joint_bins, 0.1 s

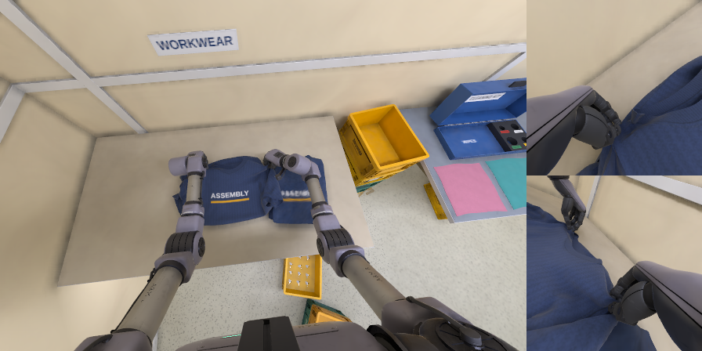R joints 20 0 59 -142 49 132, 575 -73 61, 3 18 -98, 84 53 12, 0, tips 13 44 122, 21 55 125, 5 55 125, -11 50 122, -29 51 109. L joints 28 0 56 5 -51 -2, 621 249 44, -7 -7 -100, -100 3 7, 0, tips 16 -47 121, 21 -58 126, 5 -55 125, -11 -50 122, -29 -51 109. Torso joints 661. Base. Camera 216 -6 868, 36 -4 -93, -11 -99 0

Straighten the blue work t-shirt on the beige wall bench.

129 128 127 128 127 127 0 128 128 128 128 128 128 128 128 128 128 128 128 128 128 128 130 129 124 129 129 126 0 128 128 128 128 128 128 128 128 128 128 128 128 128 128 128 128 128 128 128
